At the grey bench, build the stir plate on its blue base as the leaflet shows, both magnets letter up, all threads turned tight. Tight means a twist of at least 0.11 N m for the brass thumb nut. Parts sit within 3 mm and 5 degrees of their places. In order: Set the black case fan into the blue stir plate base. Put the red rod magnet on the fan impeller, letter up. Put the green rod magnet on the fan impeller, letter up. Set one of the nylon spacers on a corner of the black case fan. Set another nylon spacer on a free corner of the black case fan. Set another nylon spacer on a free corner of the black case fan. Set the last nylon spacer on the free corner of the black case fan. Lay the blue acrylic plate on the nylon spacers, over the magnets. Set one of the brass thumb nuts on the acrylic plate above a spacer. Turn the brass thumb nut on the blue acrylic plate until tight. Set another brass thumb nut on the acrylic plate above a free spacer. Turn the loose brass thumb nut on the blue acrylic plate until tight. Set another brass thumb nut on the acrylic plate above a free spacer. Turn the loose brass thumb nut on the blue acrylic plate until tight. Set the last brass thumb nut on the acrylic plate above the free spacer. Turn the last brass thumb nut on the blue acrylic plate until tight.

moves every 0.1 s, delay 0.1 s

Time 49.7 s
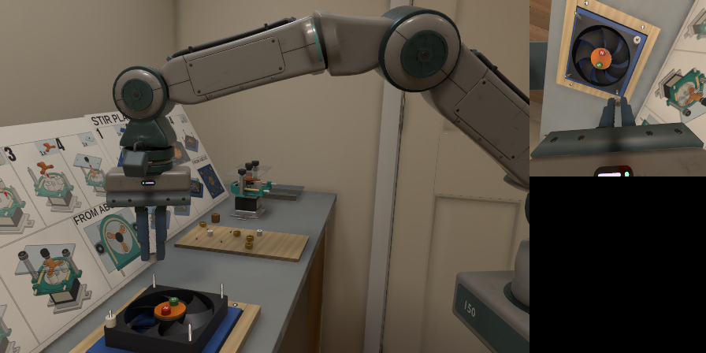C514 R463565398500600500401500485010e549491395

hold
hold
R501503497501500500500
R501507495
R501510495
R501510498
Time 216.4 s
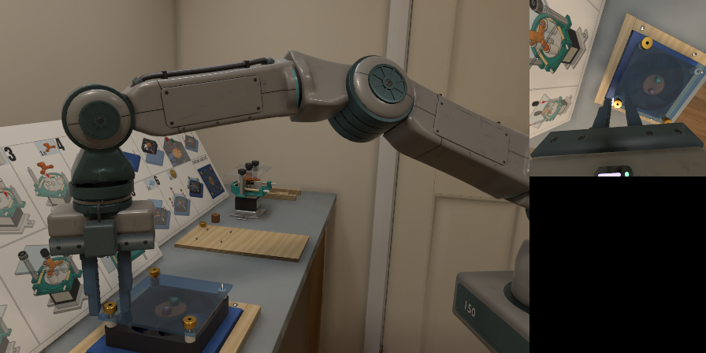C514 R456571371500600500595500531023e538508402

R501499500499440500500
R500499500500441500500
R500499500500445500500
R500501499500464500500
R500501500500485500500
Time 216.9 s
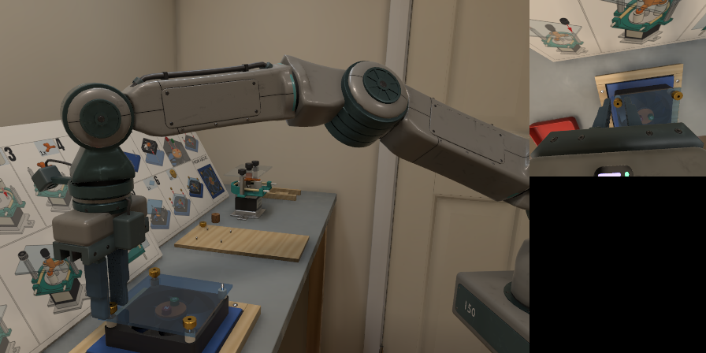C514 R456571371500600500526500597023e537510404

R500500500
hold
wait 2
R500500501500500500476
hold
hold
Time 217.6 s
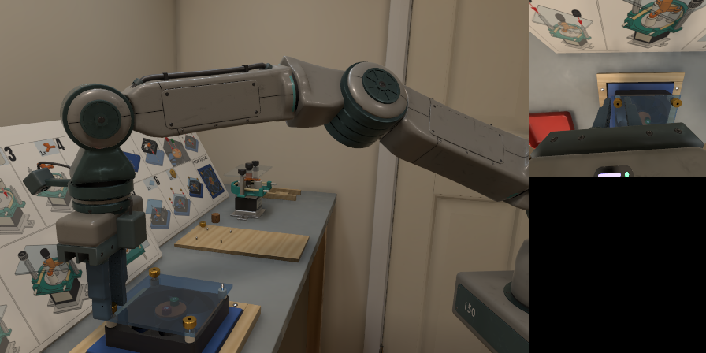C514 R456571371500600500520500598019e537510405

hold
R500500501500504500500
R500500501500523500500
R500500501500544500500
R500500500500557500500
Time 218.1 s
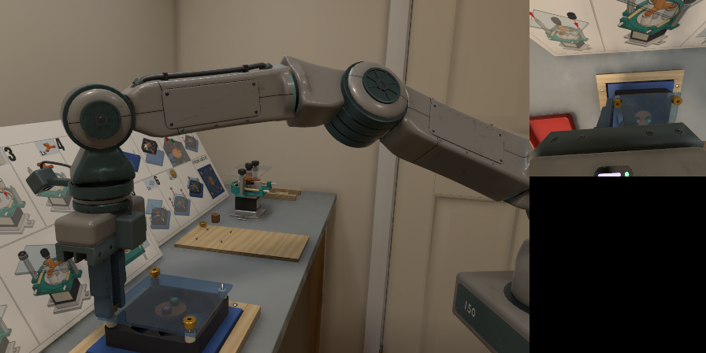C514 R456571371500600500531500595014e537510405

R500500500500560500500
R500500500500559500500e502497497
R500500501501559500500
R500500501501559500500
R500500501501559500500
